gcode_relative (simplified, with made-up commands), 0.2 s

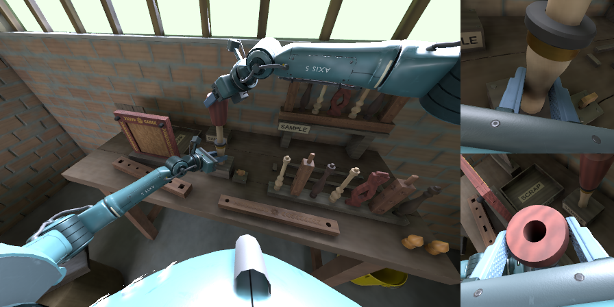R 592 94 334, 49 59 -65, 77 -64 -1, 71. L 594 90 85, 70 -63 -34, -67 -74 0, 29. Base. Camera 111 7 537, 74 7 -67, 9 -100 0

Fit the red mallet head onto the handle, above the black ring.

T1 G91 G1 X-0.1 Y-0.2 Z0.5 A0.2 B0.3 C0.3 S61.8
T2 G91 G1 X0.0 Y0.0 Z0.0 A0.0 B0.0 C0.0 S0.3
